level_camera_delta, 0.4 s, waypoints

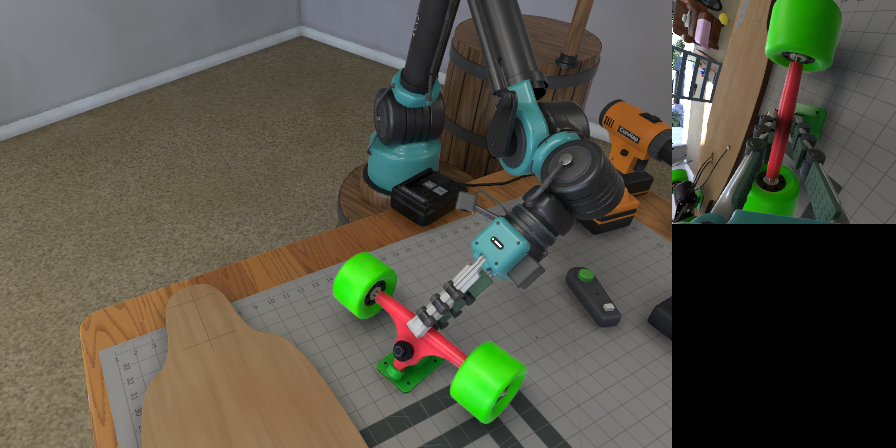R 123 522 435, -67 70 -26, 54 69 48, 19. Camera 598, 0 63 77, 100 -1 0

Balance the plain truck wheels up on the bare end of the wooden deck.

R499485500500500500481
